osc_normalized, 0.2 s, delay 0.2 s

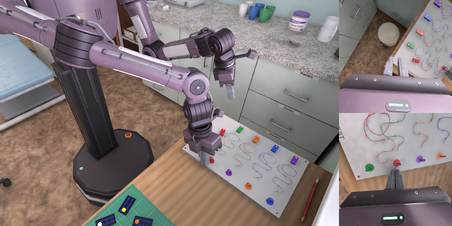R 637 32 17, 25 0 -97, 97 0 25, 1. L 567 276 116, 30 15 -94, 47 -88 0, 12. Camera 826 -336 611, -50 53 -69, 73 68 -1

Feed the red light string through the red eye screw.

[0.004, -0.079, 0.007, -0.001, 0.018, 0.001, 1.00, 0.000, 0.000, 0.000, 0.000, 0.000, 0.000, 0.78]
